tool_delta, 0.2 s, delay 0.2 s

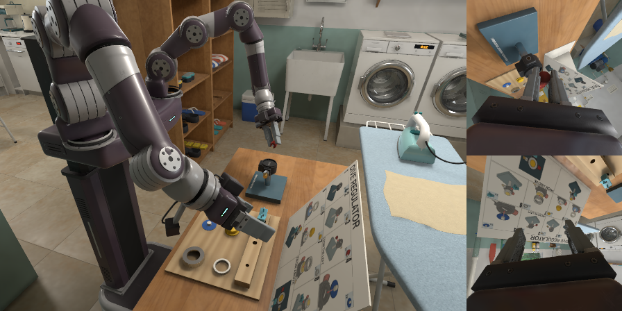R 46 381 390, 70 68 20, -40 15 90, 76. L 158 485 899, 20 67 -71, 74 -58 -35, 20. Base. Camera 1453, 1 52 86, 100 -1 0

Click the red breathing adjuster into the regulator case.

R500500500500500500500 L525485501503502484480 B500500500
